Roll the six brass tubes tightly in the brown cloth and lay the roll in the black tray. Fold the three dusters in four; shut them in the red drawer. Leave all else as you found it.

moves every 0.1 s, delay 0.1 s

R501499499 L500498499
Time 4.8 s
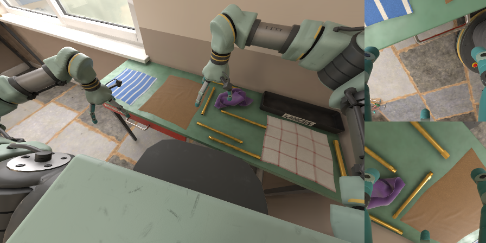C556 R528593347500600500404500529142t500418647i571541647m429541647e584533303 L414615341500600500596500471142t500582647i571459647m429459647e365559291 E516556

B502505496
B506516486
B511531473
R497500501 L498502501 B516543462
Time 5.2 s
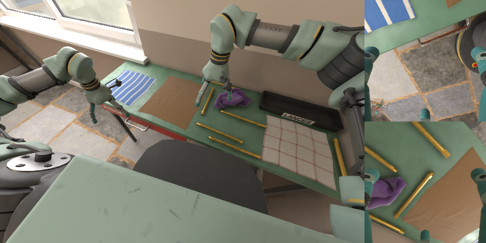C556 R528593348500600500405500530142t500418647i571541647m429541647e582533305 L413614344500600500595500470142t500582647i571459647m429459647e363559292 E516556

B518550457
B518549459
B515540466
B510525478
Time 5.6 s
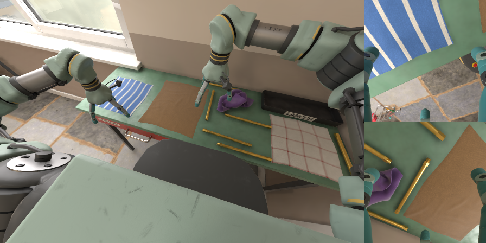C556 R531592349501600499404501529142t500418647i571541647m429541647e588532305 L417614344501600500596499471142t500582647i571459647m429459647e370558291 E516556

hold
hold
hold
hold
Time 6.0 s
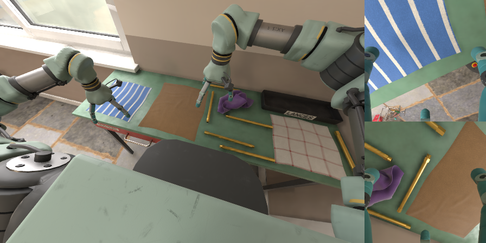C556 R529596341500600500404500528142t500418647i571541647m429541647e585536299 L415617336500600500596500472142t500582647i571459647m429459647e365563286 E516556

hold
hold
hold
hold
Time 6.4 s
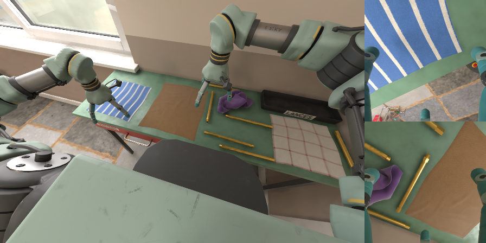C557 R532594346500600500404500528142t500418647i571541647m429541647e588534304 L418616340500600500596500472142t500582647i571459647m429459647e370560289 E516556

R502500499t500502500i498499500m502499500 L501498498
R501502501t500511500i491495500m509495500
R502504503t500512500i490494500m510494500
R503506504t500510500i491495500m509495500
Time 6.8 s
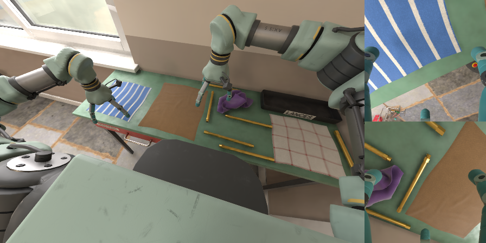C557 R532595347500600500404500528134t500425647i565538647m435538647e588535304 L418616340500600500596500472142t500582647i571459647m429459647e369560289 E516556

R504507505t500507499i491495499m509495499
R504508505t500506500i491495500m509495500
R504507505t500505500i491495500m509495500
R503507505t500506500i490494500m510494500
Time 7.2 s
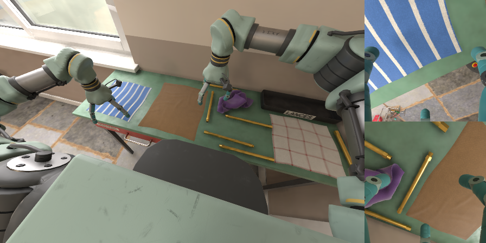C557 R533597348500600500404500528110t500435647i554531647m446531647e588536304 L418616340500600500596500472142t500582647i571459647m429459647e369560289 E516556

R503507506t500507500i490494500m510494500
R503508506t500508500i490494500m510494500
R504508505t500508500i490494500m510494500
R504508505t500508500i490494500m510494500
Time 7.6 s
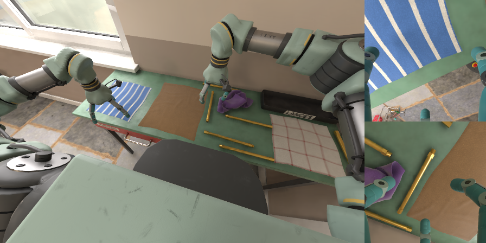C557 R534600350500600500404500528088t500443647i543525647m457525647e588538305 L418616340500600500596500472142t500582647i571459647m429459647e369560289 E516556

R504507505t500508500i490494500m510494500
R504507505t500508500i489494500m511494500
R504508506t500511500i489494500m511494500
R504508506t500512500i495497500m505497500
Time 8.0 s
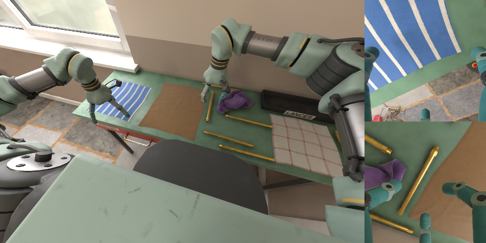C557 R535603352500600500404500528063t500453647i531518647m469518647e587540305 L418616340500600500596500472142t500582647i571459647m429459647e369560289 E516556

R504508505t500512500i495497500m505497500
R504507505t500512500
R504507505t500503499i494496498m506496498
R504507505t500512496i482490492m518490492
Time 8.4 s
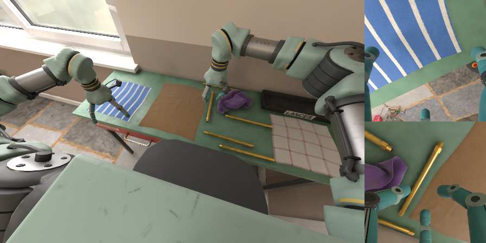C557 R536606355500600500404500528044t500468647i525514647m475514647e587542305 L418616340500600500596500472142t500582647i571459647m429459647e369560289 E516556

R504508505t500503499i497498499m503498499
R504508505t500512497i489494495m511494495
R504508505501499500500t500499502i510506504m490506504
R504508505t500498502i508505503m492505503
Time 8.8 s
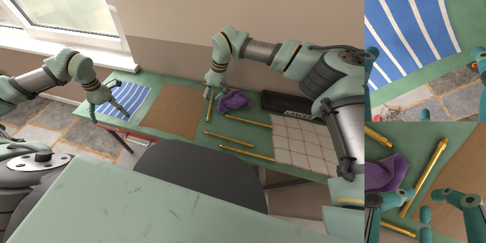C557 R537608357500600500404500528022t500476644i515508643m485508643e586543306 L418616340500600500596500472142t500582647i571459647m429459647e369560289 E516556

R504507506
R504507506
R503506505
R502505503
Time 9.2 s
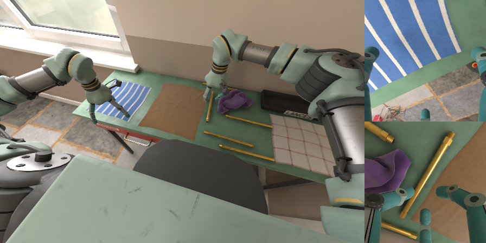C557 R538611359500600500404500527039t500472647i524514646m476514646e585545306 L418616340500600500596500472142t500582647i571459647m429459647e369560289 E516556

hold
hold
R501499499
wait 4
R501498498
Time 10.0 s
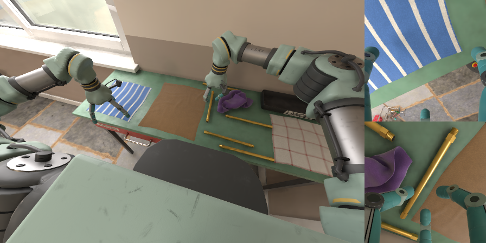C557 R538612360500600500404500527039t500472647i524514646m476514646e585546306 L418616340500600500596500472142t500582647i571459647m429459647e369560289 E516556

R501497497
hold
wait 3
R501502499
R500506499
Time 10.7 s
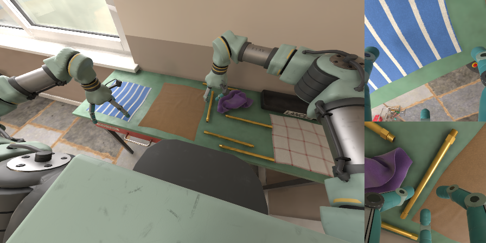C557 R539612359500600500404500527039t500472647i524514646m476514646e585546306 L418616340500600500596500472142t500582647i571459647m429459647e369560289 E516556

R500511500
R500515500
R500518500
R500519500500500501500
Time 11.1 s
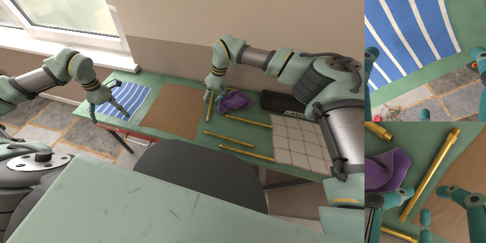C557 R538615360500600500404500527039t500472647i524514646m476514646e585548306 L418616340500600500596500472142t500582647i571459647m429459647e369560289 E516556

R500519500
R500519500
R500516499
R500513499
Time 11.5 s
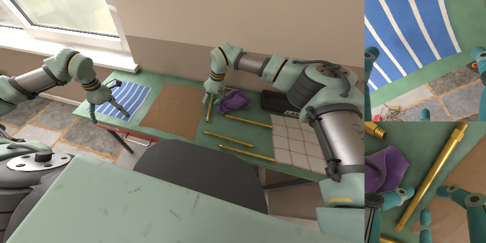C557 R538621360499600500404499527039t500472647i524514646m476514646e584552307 L418616340500600500596500472142t500582647i571459647m429459647e369560289 E516556

R500507499500500500500
hold
hold
hold
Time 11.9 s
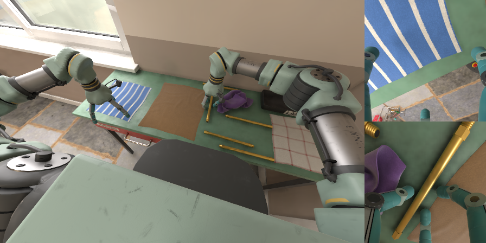C557 R538625360499600500404499527039t500472647i524514646m476514646e584555307 L418616340500600500596500472142t500582647i571459647m429459647e369560289 E516556

Rt500505500i496498500m504498500
hold
Rt500505500
Rt500505500i496497500m504497500
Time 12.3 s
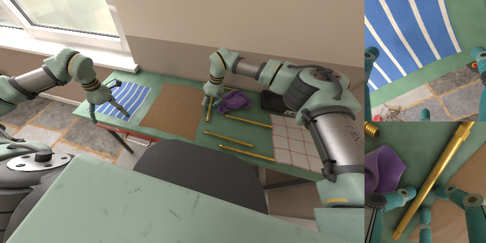C557 R538625360500600500404500527032t500476647i521512646m479512646e584555307 L418616340500600500596500472142t500582647i571459647m429459647e369560289 E516556

Rt500505500i496497500m504497500
Rt500505500
Rt500505500i496498500m504498500
Rt500500499i496498500m504497500
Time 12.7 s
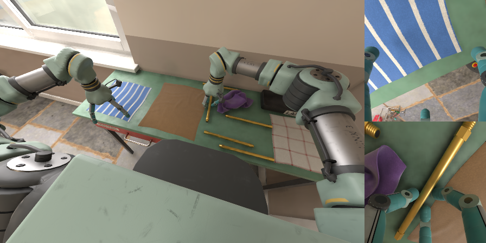C557 R538625360500600500404500527024t500480647i517510646m482510647e584555307 L418616340500600500596500472142t500582647i571459647m429459647e369560289 E516556

Rt500499499i496498500m504497500
Ri496497500m505496500
Ri495497500m505497500
Ri495497500m505497500
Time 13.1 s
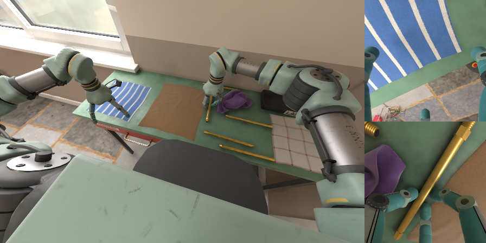C557 R538625360499600500404499527019t500479647i513508647m486508647e584555307 L418616340500600500596500472142t500582647i571459647m429459647e369560289 E516556

Ri495497499m506496499
Rt500501500i495496499m506496499
Ri495496499m506496499
Rt500501500i495496500
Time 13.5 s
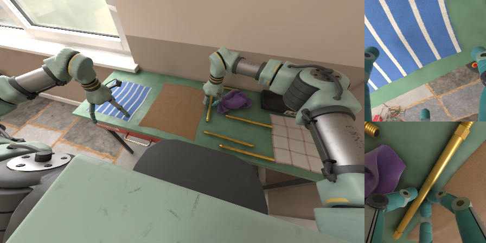C557 R538625360499600500404499527013t500477647i509506647m491506647e584555307 L418616340500600500596500472142t500582647i571459647m429459647e369560289 E516556

Ri495496499m505496499
Rt500508497i493495495m508494495
Ri492494494m508494494
Ri494495495m507495495
hold
Rm506495496
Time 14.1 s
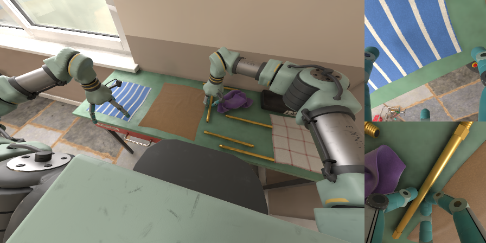C557 R538625360499600500404500527009t500478647i506505646m494505646e584555307 L418616340500600500596500472142t500582647i571459647m429459647e369560289 E516556

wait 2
R501496498
R501492498
R501485499
R501480499i494496496
R500476499
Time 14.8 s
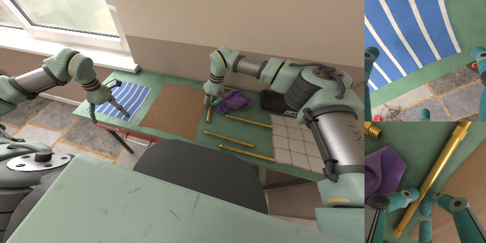C557 R538623360500600500404500527007t500480646i506504646m494504646e584554307 L418616340500600500596500472142t500582647i571459647m429459647e369560289 E516556

R500475499500500500500
R500478498
R501481499
hold
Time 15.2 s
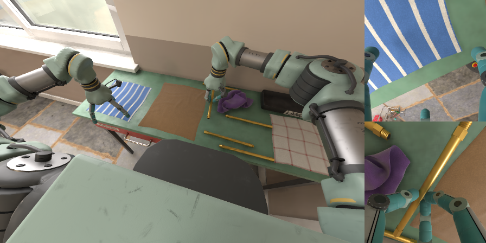C557 R538616360500600500404500527006t500480646i506504646m494504646e584549307 L418616340500600500596500472142t500582647i571459647m429459647e369560289 E516556

R501493499
hold
hold
hold
R497498498500497500500
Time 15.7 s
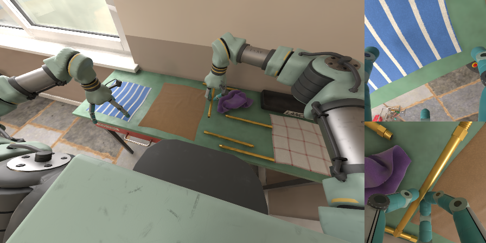C557 R538614360500600500404500527006t500480646i506504646m494504646e584547307 L418616340500600500596500472142t500582647i571459647m429459647e369560289 E516556

R493498497500492500500
R487498497500486500500
R482498496500481500500
R479498496500478500500
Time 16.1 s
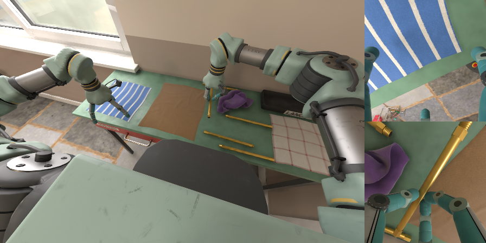C557 R536614360500600500402500518006t500480646i506504646m494504646e583547307 L418616340500600500596500472142t500582647i571459647m429459647e369560289 E516556

R478497495500477500500
R478497496500476500500
R478497496500476500500
R477498496500476500500
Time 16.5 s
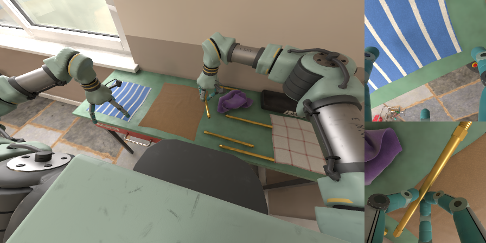C557 R529613359500600499400500494006t500480646i506504646m494504646e578546308 L418616340500600500596500472142t500582647i571459647m429459647e369560289 E516556

R477498495500476500500
R477498495501476500500
R478497496501476500500
R478497496500476501500
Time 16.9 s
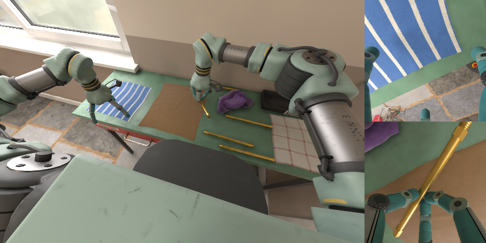C557 R521613358500600499405500468006t500480646i506504646m494504646e573545309 L418616340500600500596500472142t500582647i571459647m429459647e369560289 E516556

R478497496500477501500
R477498495500477500500
R477499494500477500500
R476500493500476500500
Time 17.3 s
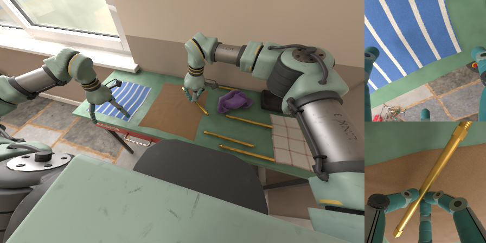C557 R514613357500600499417500445006t500480646i506504646m494504646e568544310 L418616340500600500596500472142t500582647i571459647m429459647e369560289 E516556

R476501492500476500500
R475502491500476500500
R475503490501476500500
R474504489501476500500
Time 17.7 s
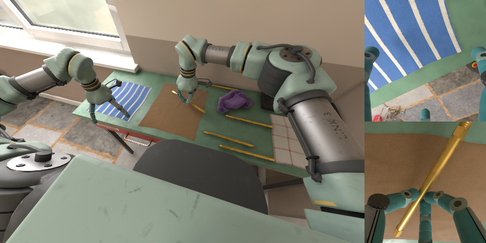C557 R506614355500600499434500425006t500480646i506504646m494504646e561544311 L418616340500600500596500472142t500582647i571459647m429459647e369560289 E516556

R474506488500476501500
R475508488500478500500
R477511489500479500500
R479514490500481500500
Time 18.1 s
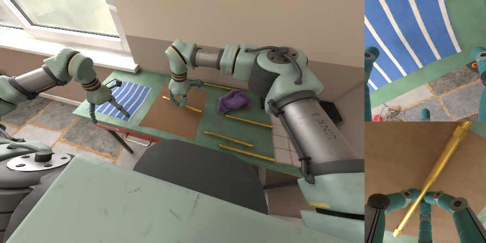C557 R498616352500600499455500411006t500480646i506504646m494504646e556545311 L418616340500600500596500472142t500582647i571459647m429459647e369560289 E516556

R481516491500483500500
R487518493500488501500
R492518495
R498514497
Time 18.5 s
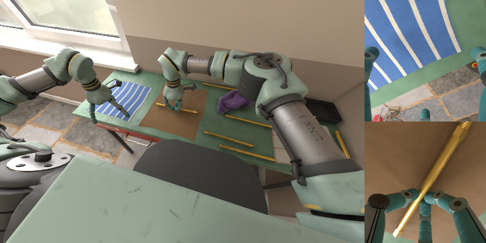C557 R492621349500600499471499404006t500480646i506504646m494504646e550548311 L418616340500600500596500472142t500582647i571459647m429459647e370560289 E516556

R500507498501499500500
hold
hold
hold
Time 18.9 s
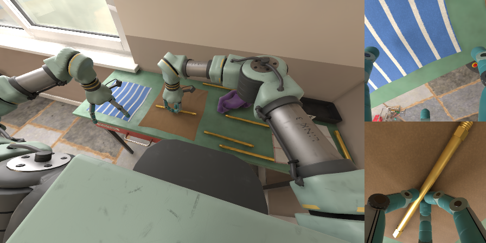C557 R492624349500600500473500404006t500481646i506504646m494504646e550550311 L418616340500600500596500472142t500582647i571459647m429459647e370560289 E516556

Rt500504499i495497497m504497497
Rt500501500i503501499m497501499
Rt500497501i511506501m489506501
Rt500496501i513507501m486507501
Ri513507501m486507501
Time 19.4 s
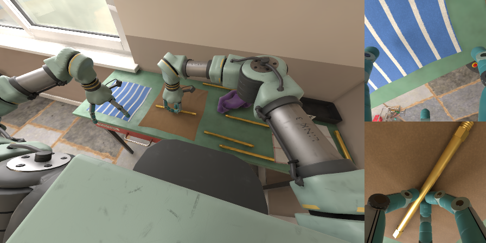C557 R492624349500600500473500404010t500480646i509505645m492506645e550550311 L418616340500600500596500472142t500582647i571459647m429459647e370560289 E516556

Rt500497500
Rt500499500i503502500m497502500
hold
Rt500501500i499499500m501499500
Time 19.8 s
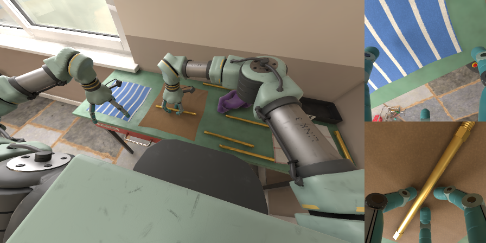C557 R492624349500600500473500404032t500476647i521512646m479512646e550550311 L418616340500600500596500472142t500582647i571459647m429459647e370560289 E516556

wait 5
R501491499t500495500i505503500m496503500
R502483498
R507474495
R514472490
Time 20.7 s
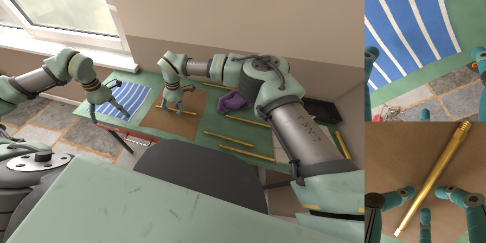C557 R492622349500600500473500404037t500473647i523513646m477514646e550549311 L418616340500600500596500472142t500582647i571459647m429459647e370560289 E516556

R524477483500501500500
R532484477
R539491473
R543495471499501500500
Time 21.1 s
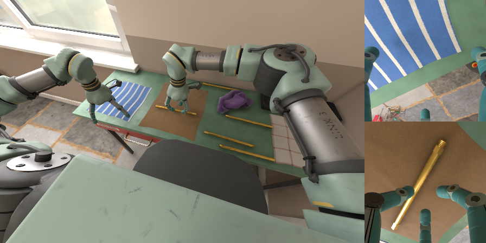C557 R499615344500600500472500404040t500472647i525514646m476514646e558543311 L418616340500600500596500472142t500582647i571459647m429459647e370560289 E516556

R545498469
R545499469499502500500e549501491
R545499468
R545499469
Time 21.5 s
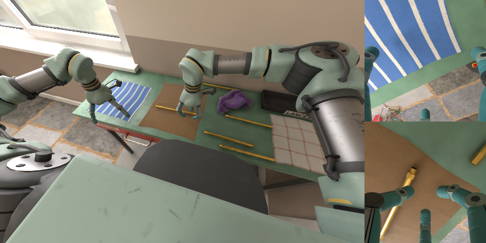C557 R513615335500600500471500404040t500472647i525514646m476514646e575541309 L418616340500600500596500472142t500582647i571459647m429459647e369560289 E516556

R545499468500501500500
R545499469500501500500
R545499469
R545499469499501500500
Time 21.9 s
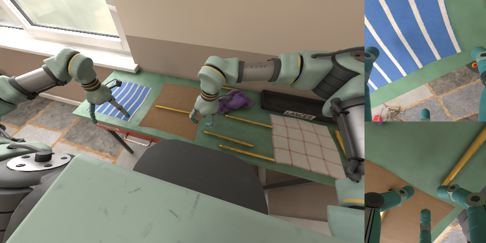C557 R527615326500600500470500405040t500472647i525514646m476514646e590541304 L418616340500600500596500472142t500582647i571459647m429459647e369560289 E516556

R545499469499501500500
R544499469
R543501470500502499500
R540504472
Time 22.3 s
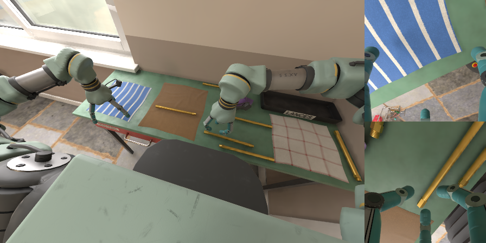C557 R541615316500600500469500405040t500472647i525514646m476514646e605541297 L418616340500600500596500472142t500582647i571459647m429459647e369560289 E516556

R534511476
R526519481
R517525488
R509526493
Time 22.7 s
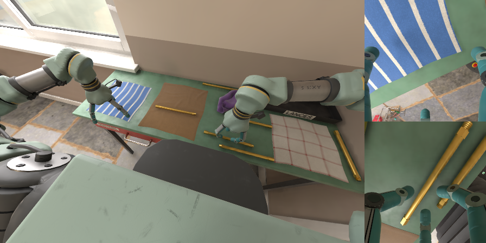C557 R551619310500600500467500405040t500472647i525514646m476514646e615542289 L418616340500600500596500472142t500582647i571459647m429459647e369560289 E516556

R504518498
R501510499
hold
hold
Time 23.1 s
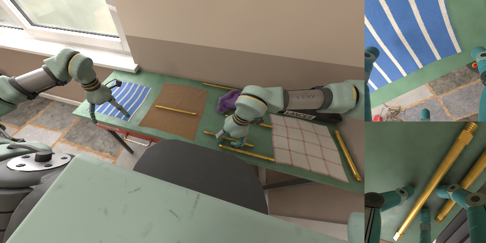C557 R552625309501600500467500405040t500472647i525514646m476514646e617547288 L418616340500600500596500472142t500582647i571459647m429459647e369560289 E516556

hold
Rt500505500i496498500m503498500
hold
R500499498t500505500
Rt500505500i496498500m503498500
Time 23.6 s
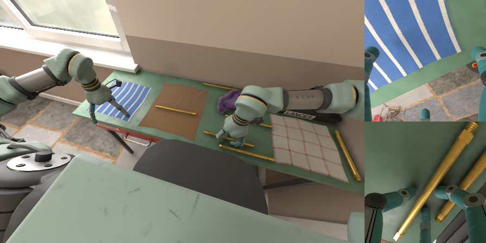C557 R552625309501600500467500405033t500476647i522513646m478513646e617547288 L418616340500600500596500472142t500582647i571459647m429459647e369560289 E516556

Rt500505500m503498500
Rt500505500i496498500m503498500
Rt500505500i496498500m503498500
Rt500499500i496498500m503498500
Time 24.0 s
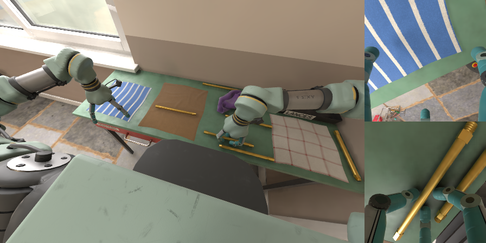C557 R552625309501600500467500405025t500481647i518511646m481511646e616547288 L418616340500600500596500472142t500582647i571459647m429459647e369560289 E516556

Rt500499499i496497500m504498500
Ri496497500m504497500
Ri496497500m504497500
Ri496497500m504497500
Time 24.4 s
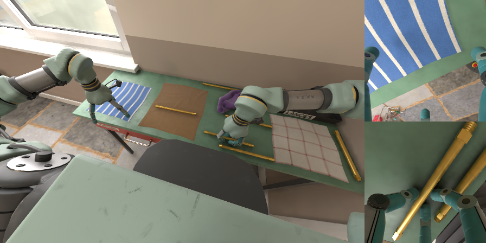C557 R552625308501600500467500405021t500479646i515509647m485509647e616547288 L418616340500600500596500472142t500582647i571459647m429459647e369560289 E516556

Rt500500501i495496500m504497500
Ri495496500m505497500
Ri495496500m505497500
Rt500501499i494496499m505496499
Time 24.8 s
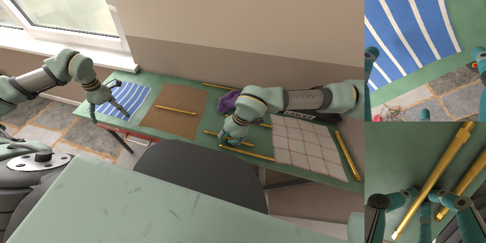C557 R552625309501600500467500405016t500478648i511507648m488507647e616547288 L418616340500600500596500472142t500582647i571459647m429459647e369560289 E516556

Ri494495499m506496499
Ri494495499m506496499
Rm505496499
Rt500508497i492494494m507495495
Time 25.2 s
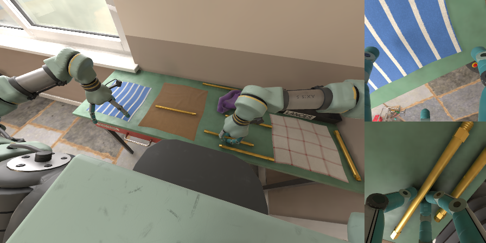C557 R552624309501600500467500405011t500477647i507505648m493505648e616547288 L418616340500600500596500472142t500582647i571459647m429459647e369560289 E516556

hold
Rt500509497i491494494m507495495
hold
R500500498
hold
R500500497
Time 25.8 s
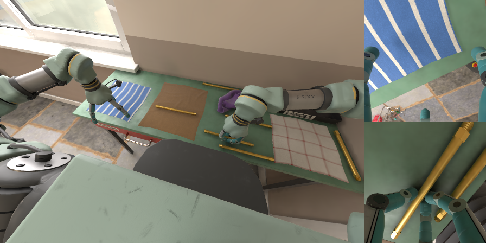C557 R552625309501600500467500405009t500478647i506505647m494505646e616547288 L418616340500600500596500472142t500582647i571459647m429459647e369560289 E516556

hold
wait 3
R500493498
R500486498
R496477500
